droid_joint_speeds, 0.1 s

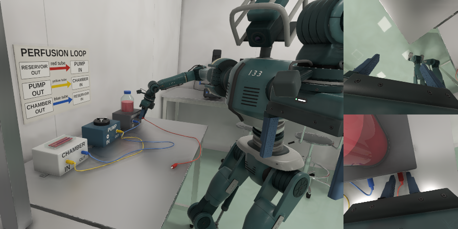R joints 94 105 -112 98 -107 56 -142, 324 -634 54, 27 -22 -94, -63 -78 0, 30. L joints -7 116 13 100 116 -91 15, 380 446 294, 0 0 -100, 0 -100 0, 110. Torso joints 377. Base. Camera 684 646 454, -39 -88 -27, -92 39 5

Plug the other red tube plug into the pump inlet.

[0.01, 0.12, 0.13, 0.11, 0.06, 0.10, -0.25, 0.73, 0.01, -0.01, 0.00, 0.00, 0.00, 0.00, 0.00, 0.00, 0.000, 0.000, 0.000, 0.00]
